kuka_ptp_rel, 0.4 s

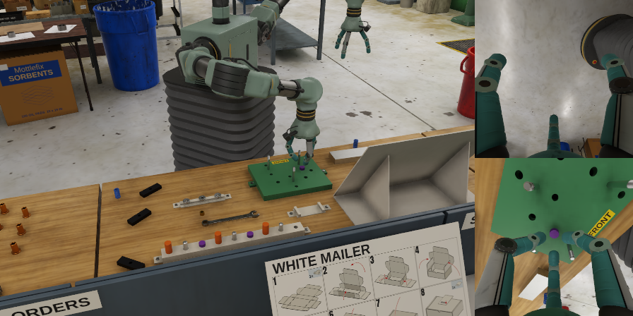R joints 103 40 -116 111 -110 83 88, 463 -198 66, 0 0 -100, -71 70 0, 29, tips 0 -22 147, 19 11 146, -19 11 146. L joints -10 120 5 106 -89 92 -100, 375 477 234, 0 0 -100, 0 -100 0, 142, tips 0 82 147, 71 -41 147, -71 -41 147. Torso joints 369. Base. Camera 916 -1309 788, -46 72 -52, 85 52 -3

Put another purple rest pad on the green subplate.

R: PTP_REL {A1 4.53, A2 3.87, A3 -1.74, A4 -0.08, A5 2.64, A6 1.74, A7 -5.86}
R: GRIP(28.4)
L: PTP_REL {A1 -0.10, A2 0.08, A3 0.10, A4 -0.02, A5 0.05, A6 0.00, A7 0.04}
